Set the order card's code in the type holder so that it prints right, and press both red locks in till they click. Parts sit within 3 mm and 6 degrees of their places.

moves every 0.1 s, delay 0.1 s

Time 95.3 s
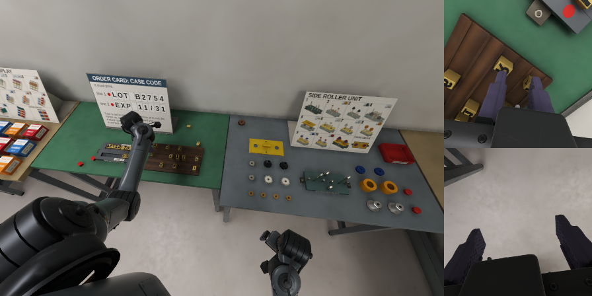C559 R553693252500600500574500433094e540657166 L414692366499600500457500590031e419649283 E542559

L561499515500478499500
L561499514500478499500
L561503514500478500500
L561509514500478500500
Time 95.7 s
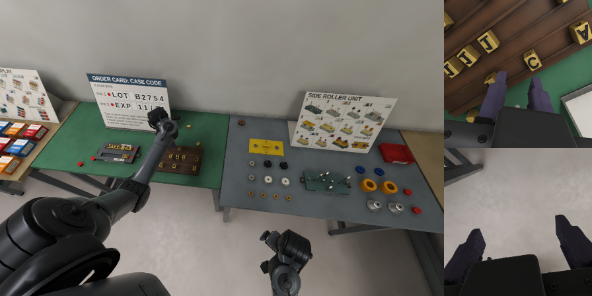C559 R553693252500600500574500433094e540657166 L441693373500600500430500571031e429647292 E542559

L560511513500478499500
L558508513500479499500
L547503511500484500500
L531500508501489500500
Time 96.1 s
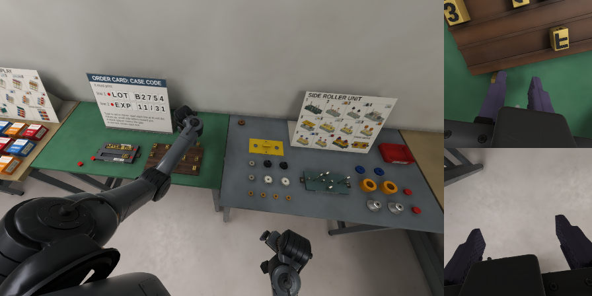C559 R554692252500600500574500433094e540657166 L465696378500600500412500547031e447642300 E542559

L516500504501493500500
L506501500
hold
hold
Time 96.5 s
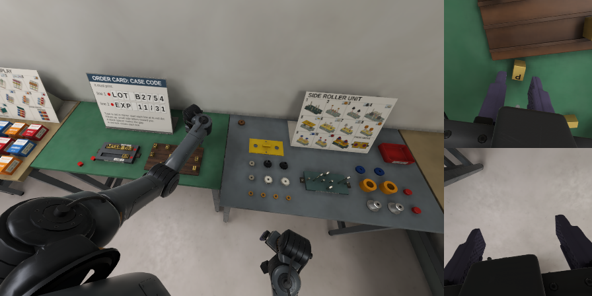C559 R553693252500600500574500433094e540657166 L470696379500600500409500541031e451640301 E542559

hold
L500505501
L500510501500499500500
L500513500
L499513500500499500500
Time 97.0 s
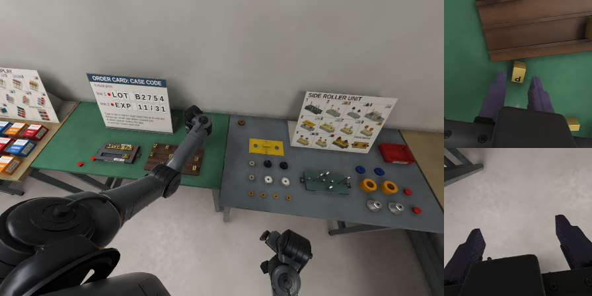C559 R554693252500600500574500433094e540657166 L470699380500600500409500541031e455640300 E542559

L500510500
L500505500500500500469
L500502500
hold
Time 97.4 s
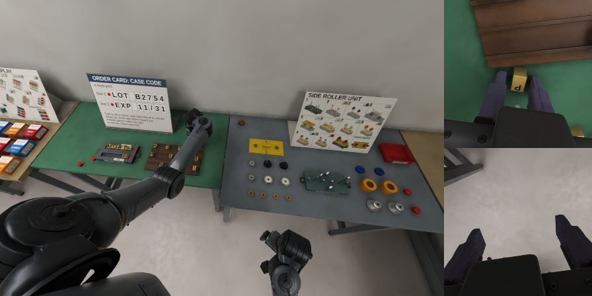C559 R554693252500600500574500433094e540657166 L470703379500600500408500540031e457640300 E542559

hold
hold
hold
L500498500
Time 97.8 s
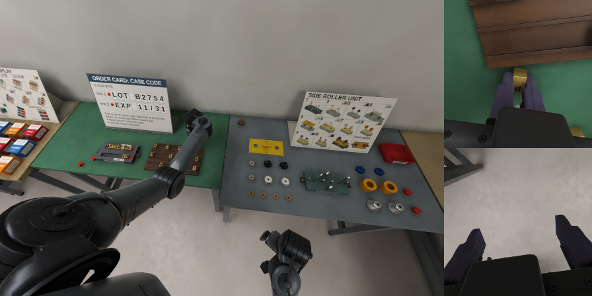C559 R553693252500600500574500433094e540657166 L469703379500600500408500540015e457640300 E542559

L498490500500501500500
L493480499500503500500
L478473496500510500500e458509499
L463471491500518500500e444512492
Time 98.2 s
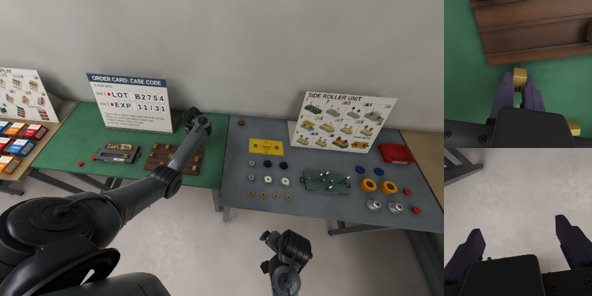C559 R554692252500600500574500433094e540657166 L467697379500600501410500544015e447642300 E542559

L448481485499525500500
L440492483499530500500
L436499483500532500500
L435500483500532500500
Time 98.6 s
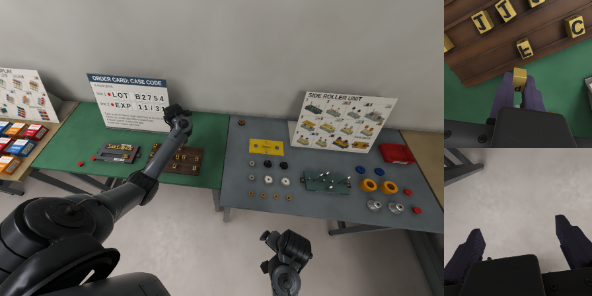C559 R553692252500600500574500433094e540657166 L444690373500600500434500575015e427647291 E542559

L435501483500531500500
L436502484500531501500
L437508484500532501500
L440516485500530501500
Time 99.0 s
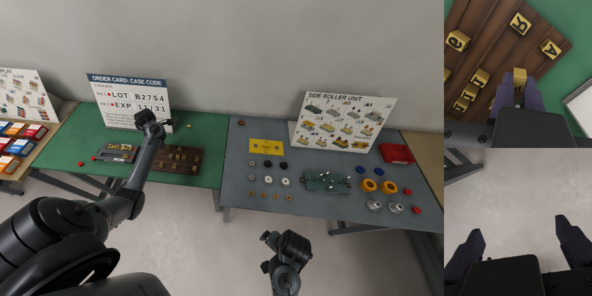C559 R553692252500600500574500433094e540657166 L416691366500600500477500597015e420651280 E542559

L452522487500524501500
L467525491500517500500
L484521496500509500500
L496513500
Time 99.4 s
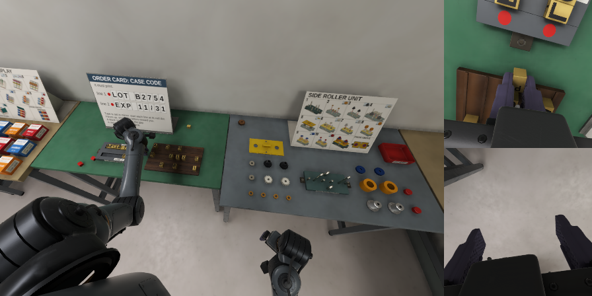C559 R553693252500600500574500433094e540657166 L397700360501600500508500600015e424652278 E542559

L500506501
hold
hold
hold
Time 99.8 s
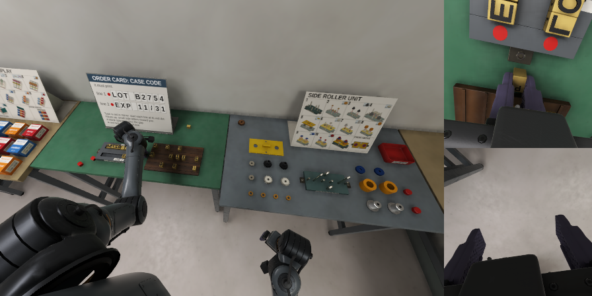C559 R553693252500600500574500433094e540657166 L396703360500600500510500600015e424652278 E542559

L501500500
L501501500500500501522
hold
hold
hold
